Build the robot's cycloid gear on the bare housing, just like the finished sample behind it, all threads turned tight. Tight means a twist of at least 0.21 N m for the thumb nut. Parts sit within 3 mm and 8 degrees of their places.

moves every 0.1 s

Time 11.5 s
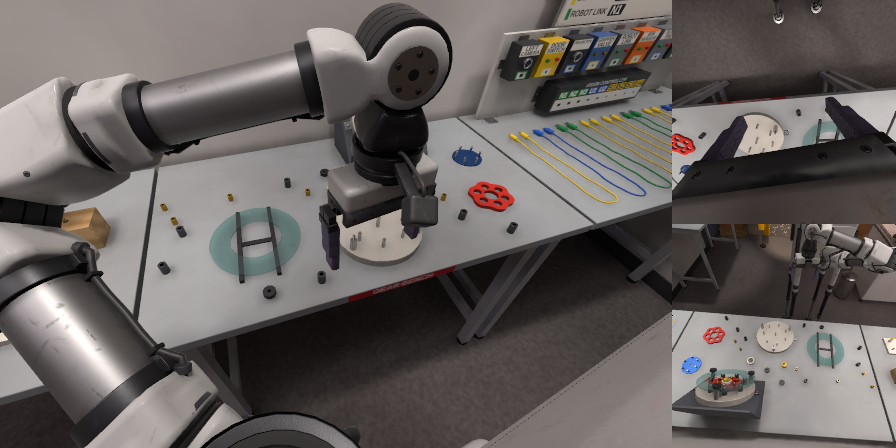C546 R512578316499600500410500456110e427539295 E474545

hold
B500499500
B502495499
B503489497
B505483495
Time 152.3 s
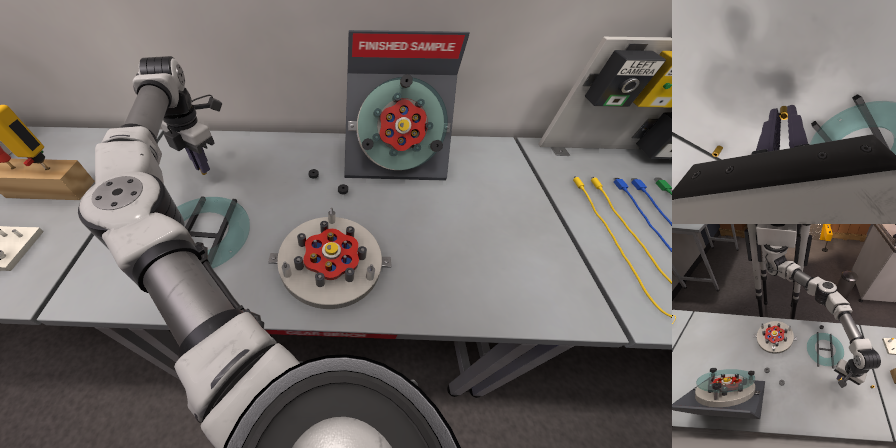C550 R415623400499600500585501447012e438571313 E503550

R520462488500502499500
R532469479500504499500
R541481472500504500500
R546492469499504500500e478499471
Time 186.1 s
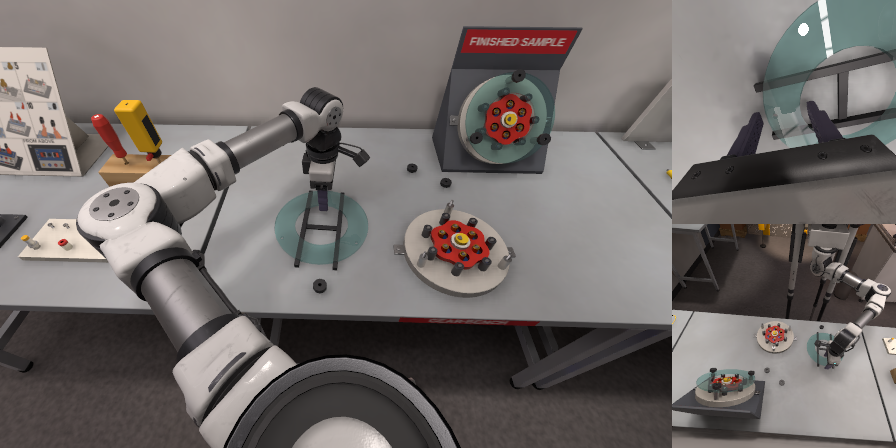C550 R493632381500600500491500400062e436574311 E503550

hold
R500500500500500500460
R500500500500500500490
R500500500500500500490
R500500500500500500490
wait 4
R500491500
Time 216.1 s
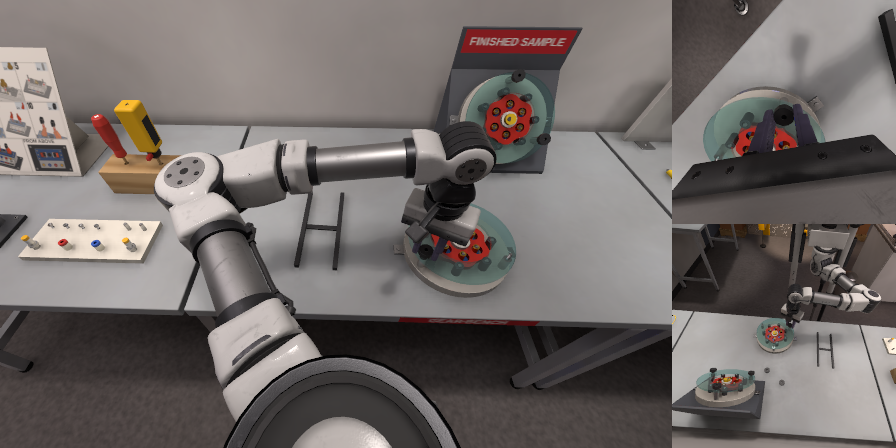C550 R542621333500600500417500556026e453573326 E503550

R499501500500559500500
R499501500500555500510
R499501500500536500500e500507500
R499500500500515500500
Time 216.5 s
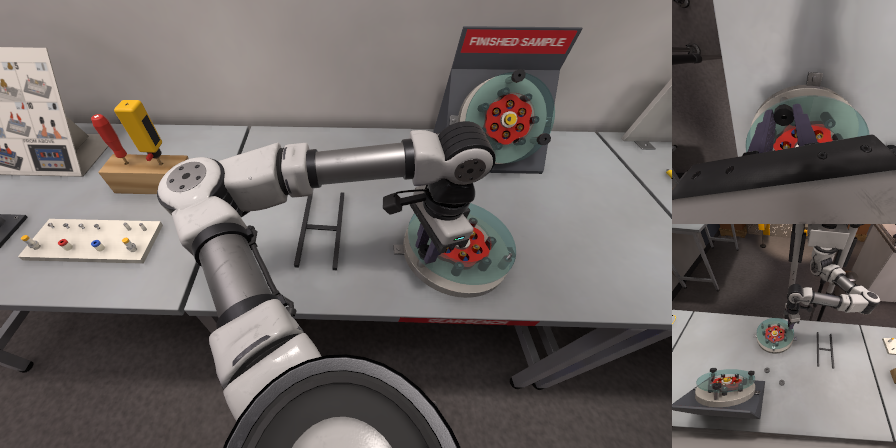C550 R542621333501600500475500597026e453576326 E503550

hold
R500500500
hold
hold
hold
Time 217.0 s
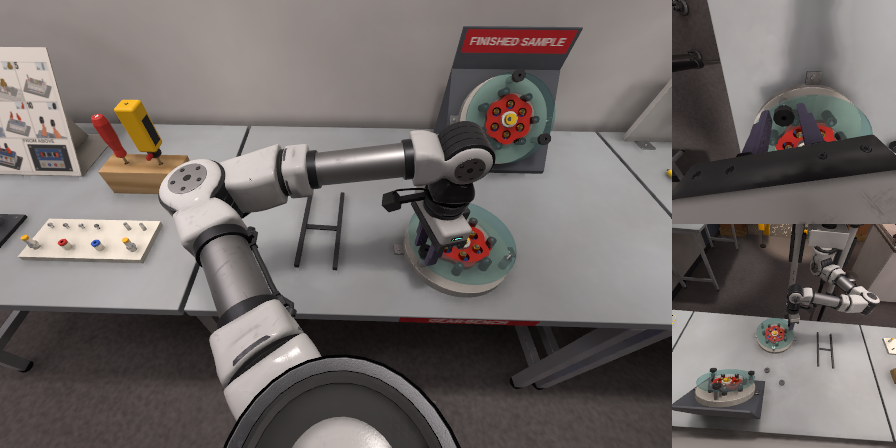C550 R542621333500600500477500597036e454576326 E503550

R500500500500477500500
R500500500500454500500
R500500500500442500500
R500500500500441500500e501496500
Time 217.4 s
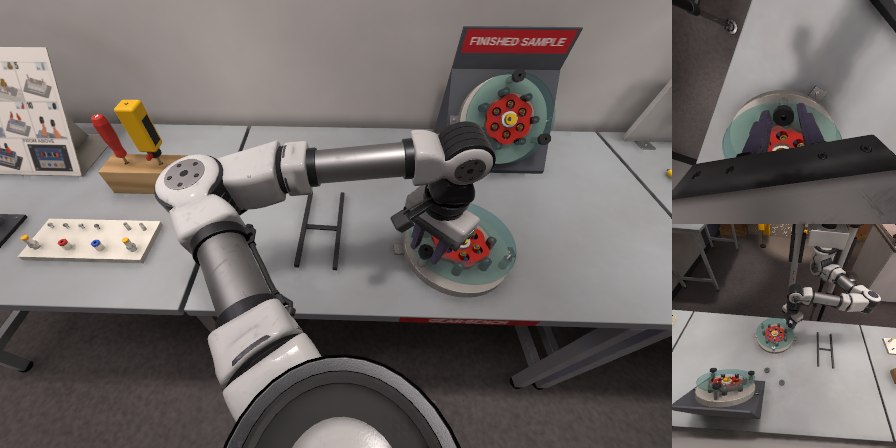C550 R542621333501600500432500574036e453574325 E503550

R500500500500440500500
R500500500500440500500
R500500500499441500500
R500500500499441500500
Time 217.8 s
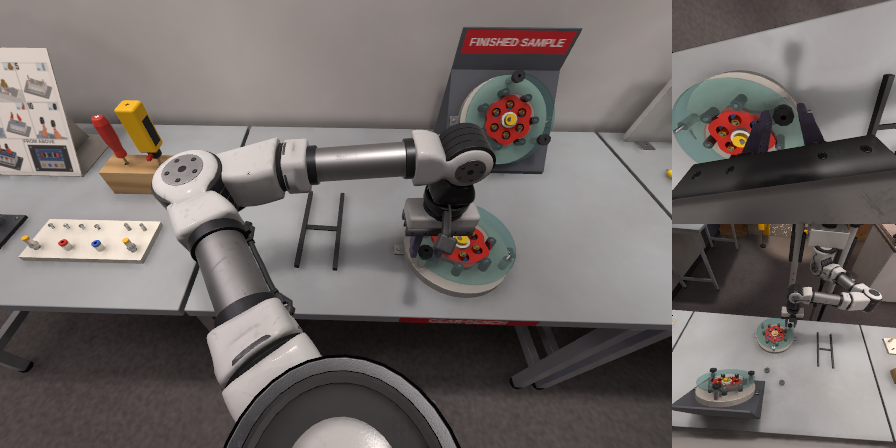C550 R542621333500600500401500489036e453572325 E503550

R500500500500441500500
R500500500500440500500
R500500499500441500500
R500500500499441500500e499494499
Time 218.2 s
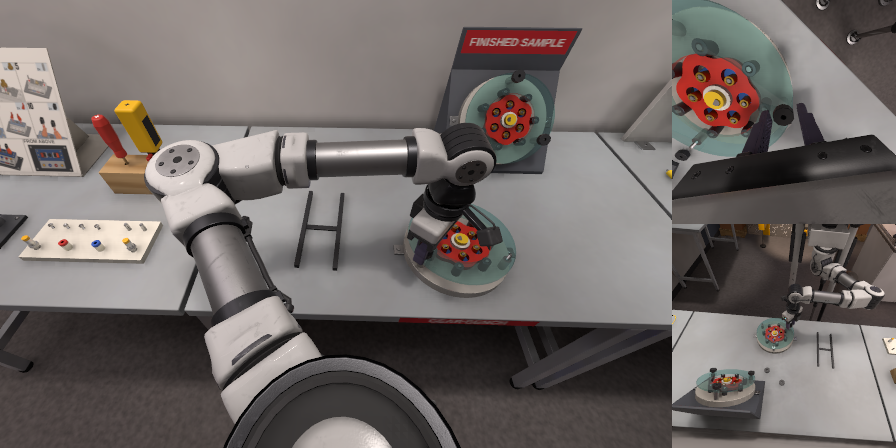C550 R542621333500600500442500419036e453568325 E503550

R500500500500441500500
R500500500500440500500
R500500500500440500500
R500500500500441500500e500493499
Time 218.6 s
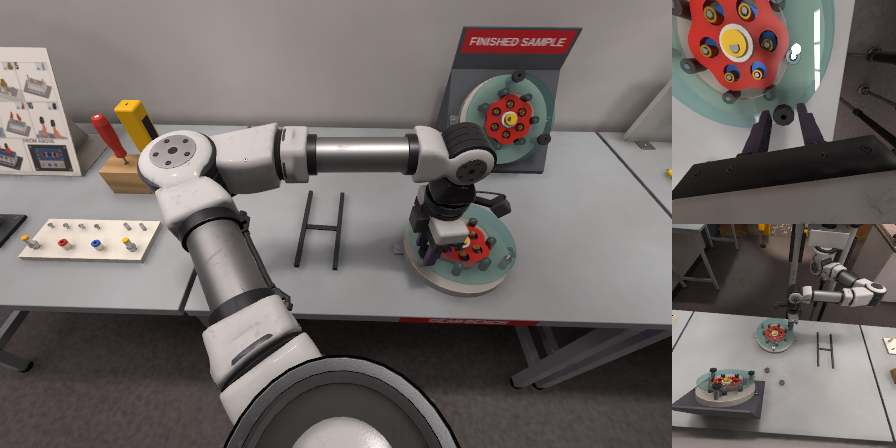C550 R542621333500600500522500402036e453564325 E503550

R500499500500441500500
R500500500500441500500
R500500500500440500500
R500500500500440500500
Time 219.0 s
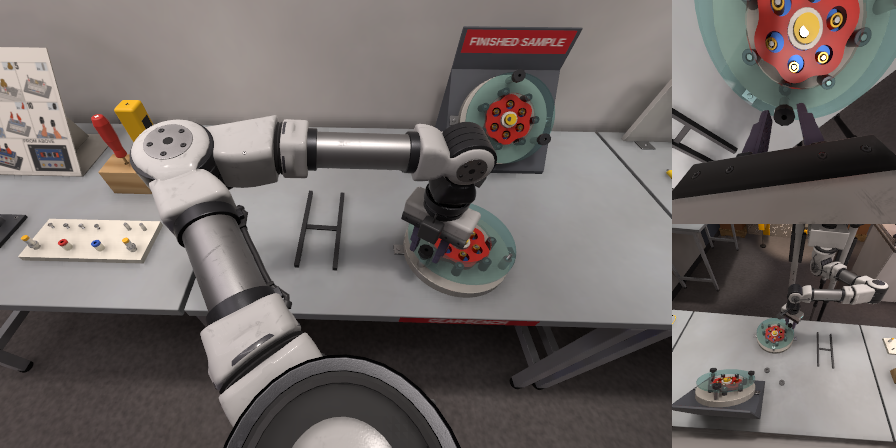C550 R542621333500600500587500451036e453560324 E503550

R500500500500441500500
R500500500500441499500e500490497
R500500500500441499500
R500500500499441500500
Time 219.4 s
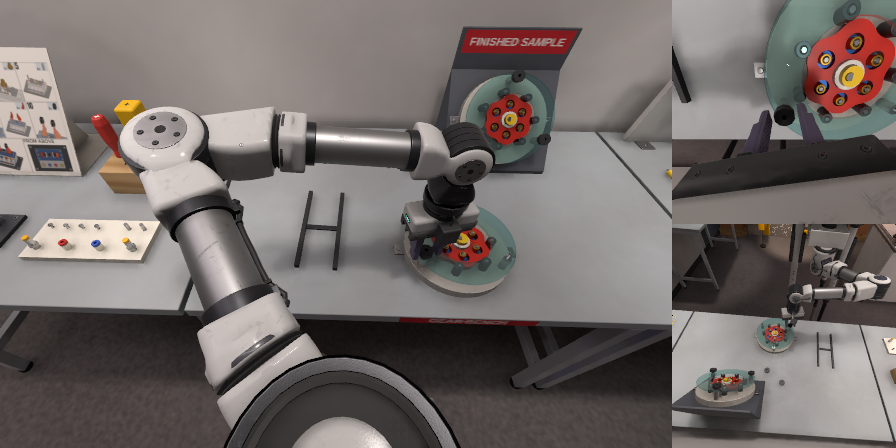C550 R542621333501600500595499531036e453555323 E503550

R500500500499441500500
R501499500500440500500
R500499500500440500500e502485496
R500500500500445500500
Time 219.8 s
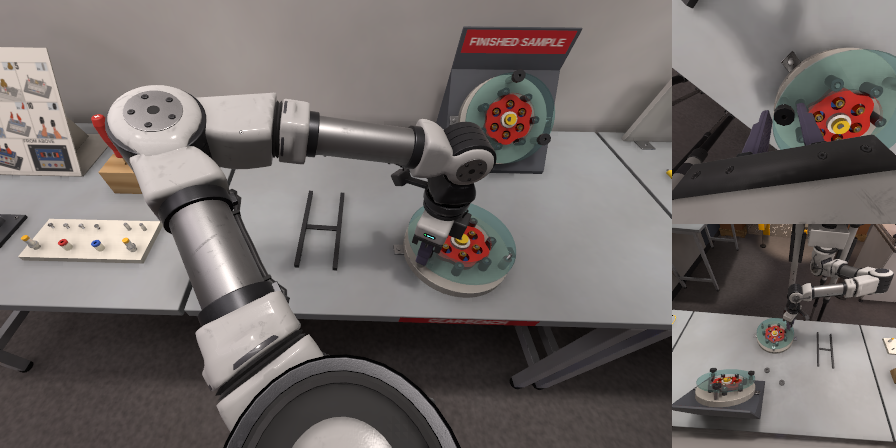C550 R542621333501600500541500591036e454548321 E503550

R500500500500464500500
R500500500
hold
R500500500499500500464
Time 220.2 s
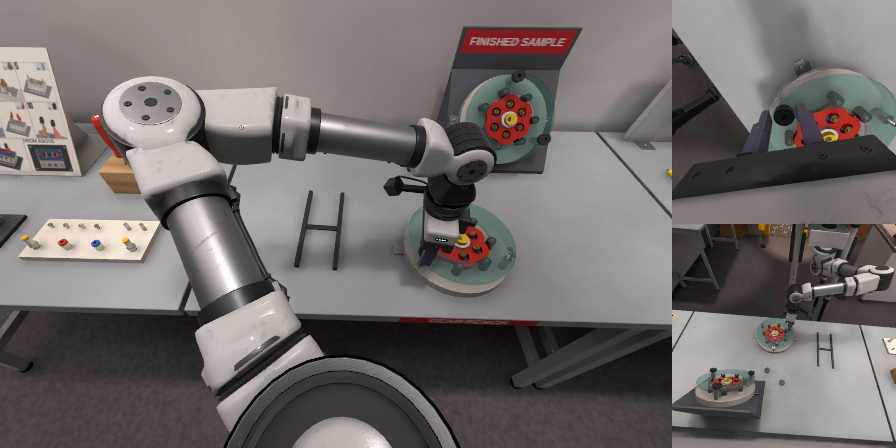C550 R542621333501600500520499598036e455546320 E503550

R500500500
R500500500500500500500
hold
hold
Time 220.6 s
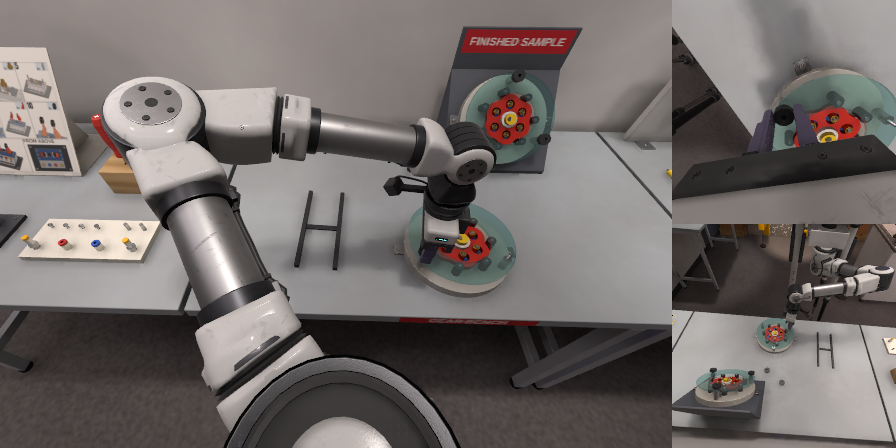C550 R542621333501600500520500598027e455546321 E503550

hold
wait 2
R500500500500523500500
R500500500500547500500
R500500500500559500500
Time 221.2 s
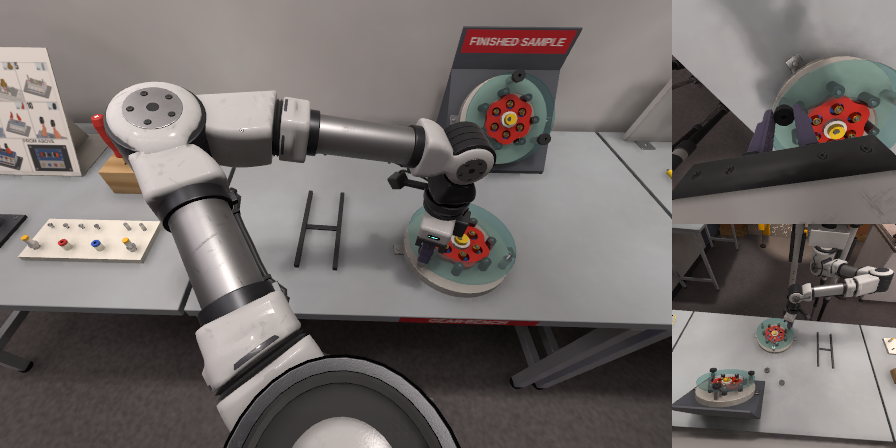C550 R542621333500600500549500587027e454548321 E503550

R500500500500559500500e498519505
R500500500500559500500
R500500500500559500500
R500500500500559500500
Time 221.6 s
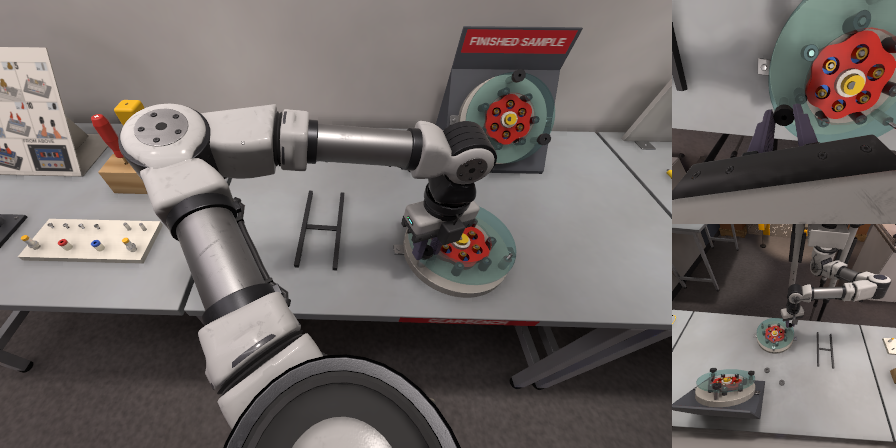C550 R542621333500600500597500523027e453555323 E503550

R500500500500559499500
R500500500500560499500
R499500500501560499500
R499500500501560499500
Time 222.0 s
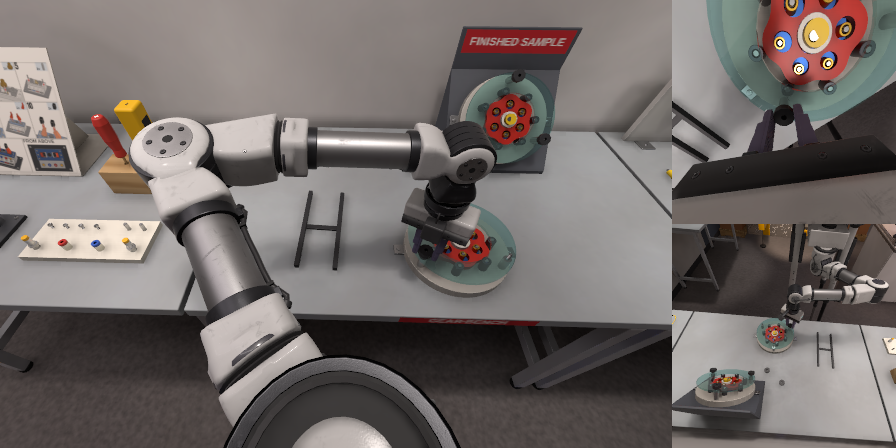C550 R542621333500600500582500443027e453560324 E503550

R499500500500559500500e499514502
R499500500500559500500
R499500500500559500500
R499500500500559500500
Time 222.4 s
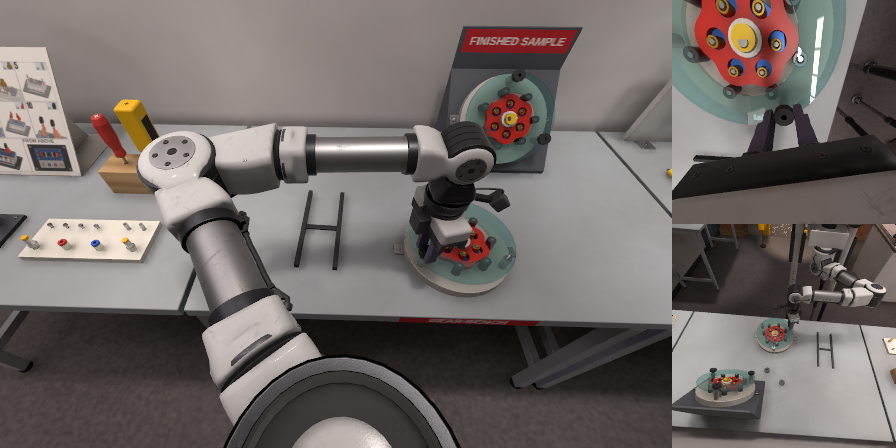C550 R542621333500600500513500401027e453565324 E503550

R499500500500560500500
R499500500500560500500
R499500500501559500500
R499500500501559500500
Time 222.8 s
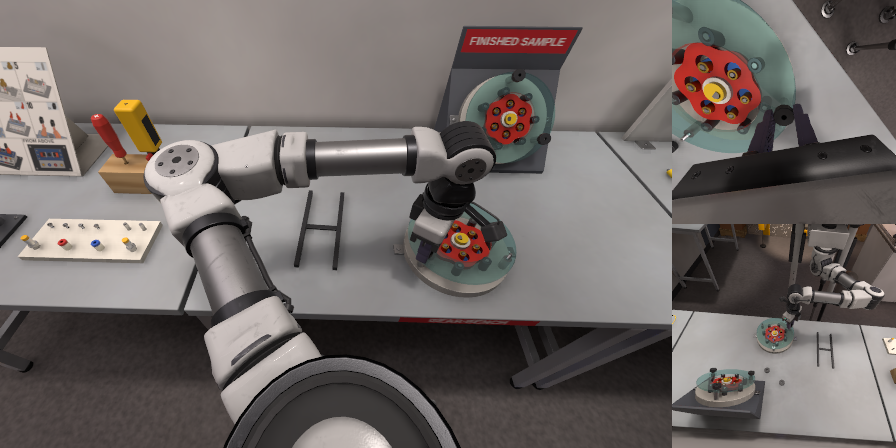C550 R542621333500600500435500424027e453568325 E503550

R499500500501559500500
R499500500501560500500e502509501
R499500500501560500500
R499500500501560500500
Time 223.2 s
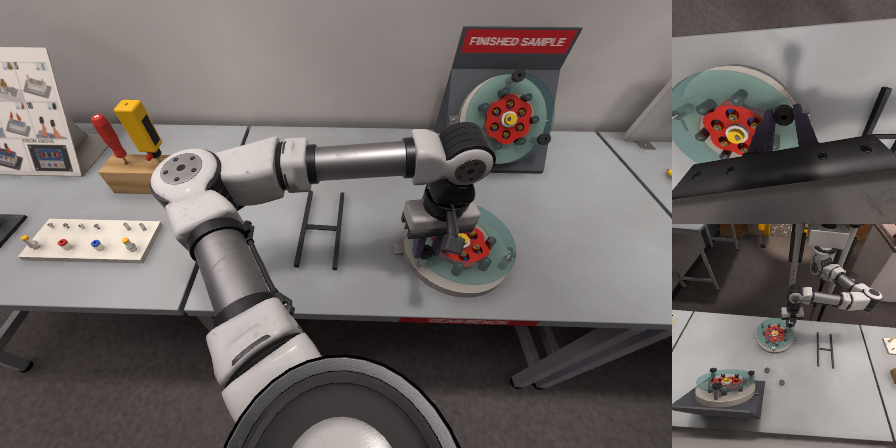C550 R542621333501600500400501497027e453572325 E503550

R499500500500559500500
R499500500500559500500
R499500500500559500500
R499500500501560500500e501508502
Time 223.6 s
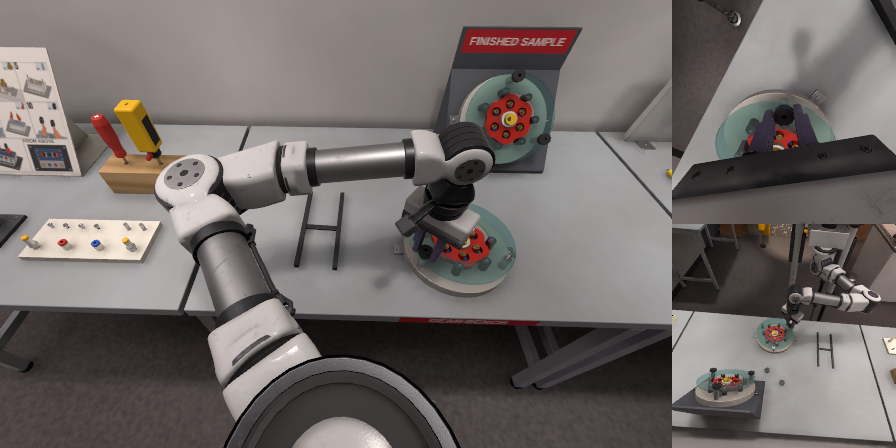C550 R542621333501600500431500572026e453574326 E503550

R499500500501556500510
R499500500500536500500
R499500500500515500500
hold
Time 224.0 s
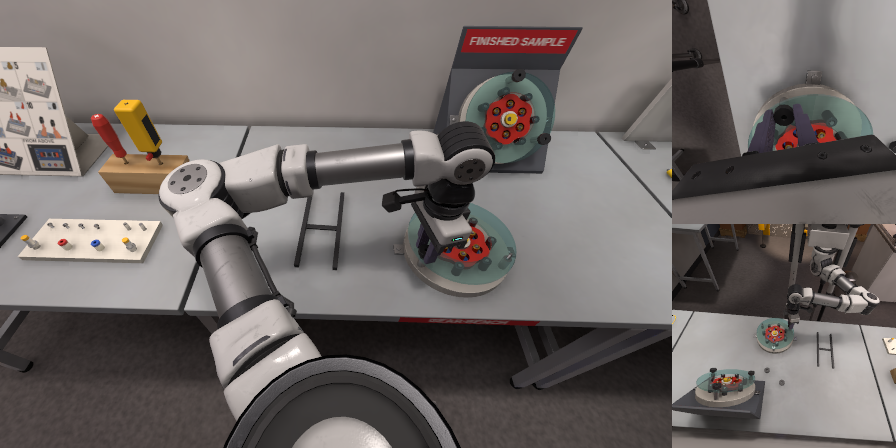C550 R542621333501600500477500597030e453576326 E503550

hold
hold
hold
hold
R500500500500477500500
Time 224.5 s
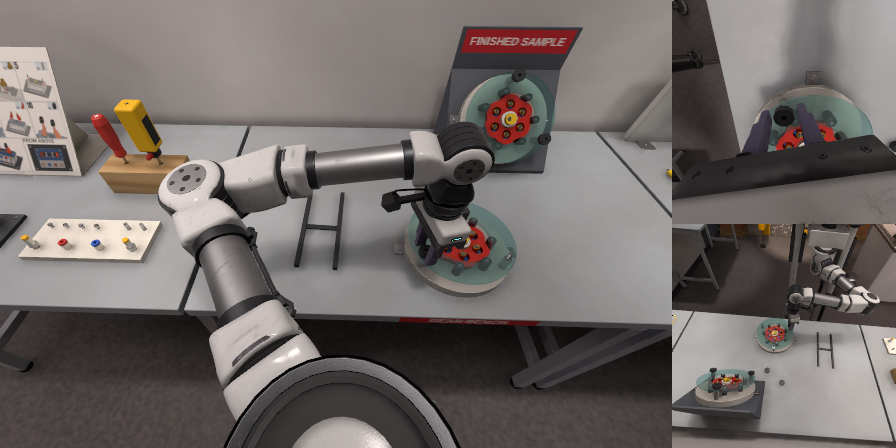C550 R542621333501600500475500597036e453576326 E503550

R500500500500454500500
R500500500500442500500
R500500500500441500500e501495500
R500500500499441500500
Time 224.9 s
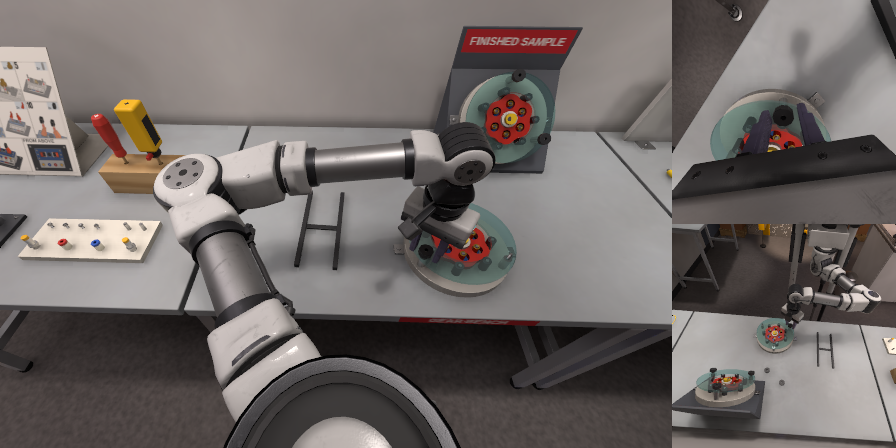C550 R542621333500600501413500550036e453573325 E503550

R500500500499442500500
R500500500499442500500
R500500500500441500500e501495500
R500500500500441500500
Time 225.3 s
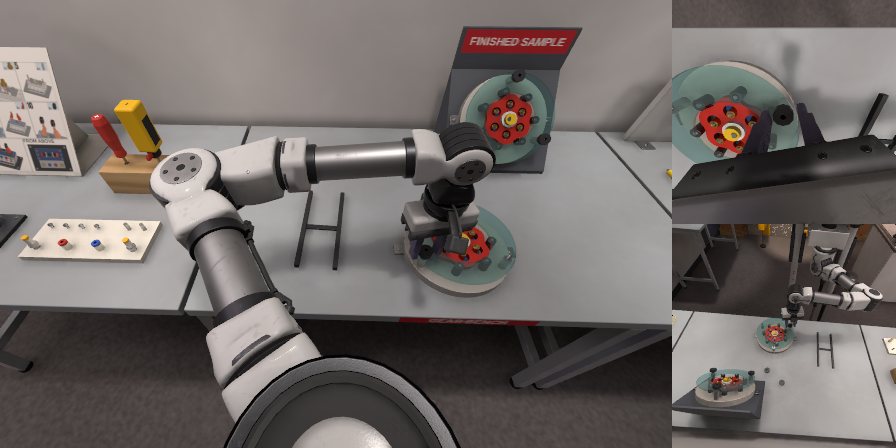C550 R542621333500600501405500470036e453571325 E503550

R500500500500441500500
R500500500499441500500
R500500500499442500500
R500500500500442500500
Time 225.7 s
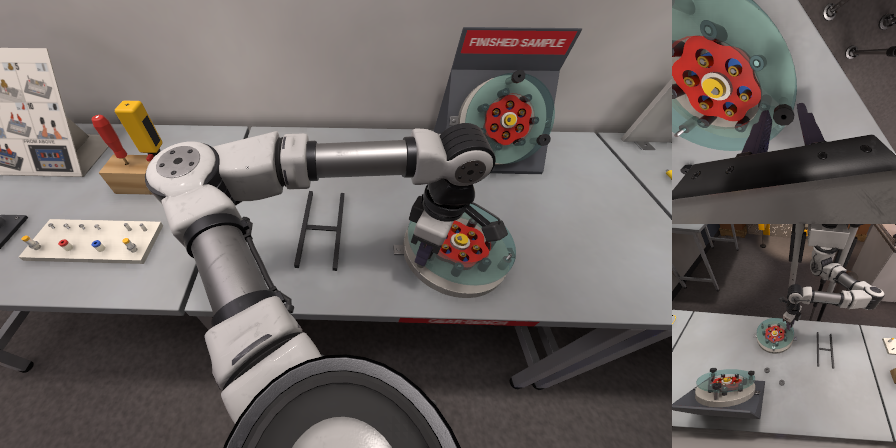C550 R542622333500600500457500410036e453568325 E503550

R500500500500441500500
R500500500500441500500
R500500500500441500500e500494499
R500500500500442500500
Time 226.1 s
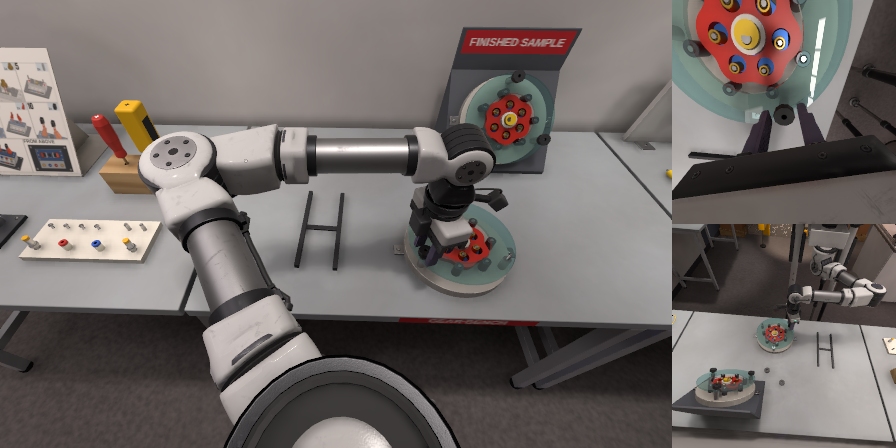C550 R542621333500600500528500404036e453564325 E503550

R500500500500442500500
R500499500500441500500
R500500500500441500500
R500500500499441500500
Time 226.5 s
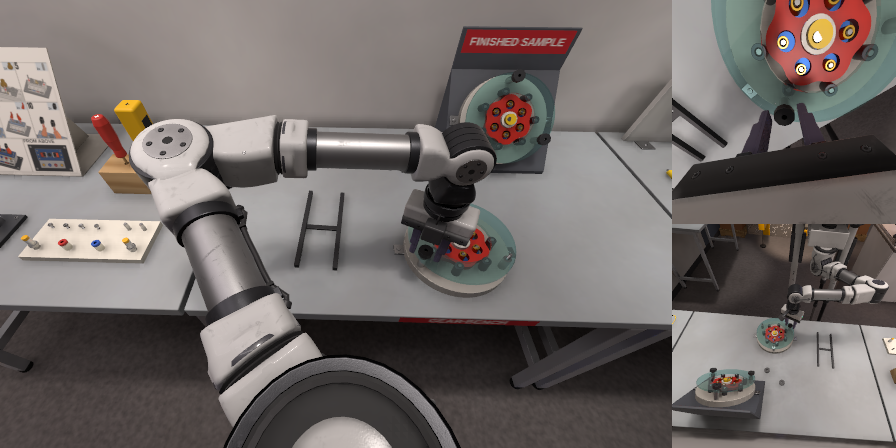C550 R542621333500600500594500465036e453560324 E503550

R500500500499442500500
R500499500500442500500e499488497
R500500500500441500500
R500500500500441500500
